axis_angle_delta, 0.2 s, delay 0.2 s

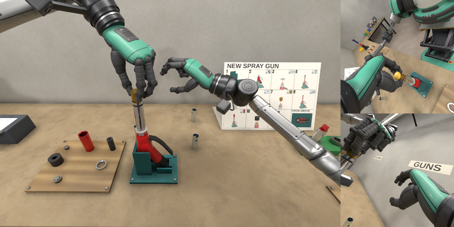R 647 3 1012, 42 76 -49, 25 43 87, 45, tips 15 17 124, 23 77 125, 6 77 125, -10 40 66, -22 39 59. L 510 80 1042, 0 0 -100, 50 87 0, 16, tips 15 -31 124, 25 -62 127, 6 -62 125, -10 -43 56, -22 -41 51. Base. Head 0 22. Camera 200 0 1209, 81 0 -59, 0 -100 0

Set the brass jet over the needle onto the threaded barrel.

right position: 0.1 0.0 -0.1; rotation: -0.04 0.88 0.47 0.1; gripper: 4.6; thumb: 0.0 0.0 0.0; index: 0.0 0.0 0.0; middle: 0.0 0.0 0.0; ring: 0.0 0.0 0.1; little: 0.1 0.0 0.0
left position: 0.0 0.0 -0.3; rotation: 0.02 0.02 -1.00 25.0; gripper: 0.1; thumb: 0.0 -1.4 -0.4; index: -0.3 1.2 -0.5; middle: 0.0 0.6 -0.2; ring: 0.0 0.0 0.0; little: 0.0 0.0 0.0
base: 0.0 0.0 0.0
